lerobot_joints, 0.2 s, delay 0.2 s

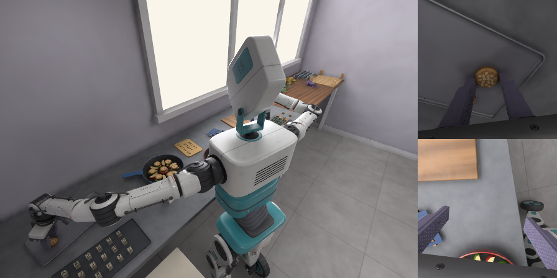R joints 87 80 -72 108 -86 104 126, 389 -423 1038, 1 0 -100, -99 13 -1, 128. L joints 65 81 -81 42 91 -59 -155, 362 822 880, 15 29 -95, -88 47 1, 40. Torso joints 393. Base. Camera -372 480 1718, 69 -45 -57, -55 -84 0
{"right_j1.pos": 87.2, "right_j2.pos": 80.1, "right_j3.pos": -72.1, "right_j4.pos": 107.9, "right_j5.pos": -85.9, "right_j6.pos": 104.1, "right_j7.pos": 125.6, "right_grip.pos": 100, "left_j1.pos": 65.1, "left_j2.pos": 80.9, "left_j3.pos": -81.1, "left_j4.pos": 42.1, "left_j5.pos": 91.0, "left_j6.pos": -59.4, "left_j7.pos": -155.4, "left_grip.pos": 31, "t1.pos": 392.7, "forward.pos": 0.0, "left.pos": 0.0, "turn_left.pos": 0.0}

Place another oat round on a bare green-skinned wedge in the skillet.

{"right_j1.pos": 87.2, "right_j2.pos": 80.1, "right_j3.pos": -72.1, "right_j4.pos": 107.9, "right_j5.pos": -85.9, "right_j6.pos": 104.0, "right_j7.pos": 125.6, "right_grip.pos": 100, "left_j1.pos": 66.9, "left_j2.pos": 81.9, "left_j3.pos": -80.2, "left_j4.pos": 43.4, "left_j5.pos": 89.1, "left_j6.pos": -61.5, "left_j7.pos": -155.0, "left_grip.pos": 28, "t1.pos": 392.7, "forward.pos": 0.0, "left.pos": 0.0, "turn_left.pos": 0.0}
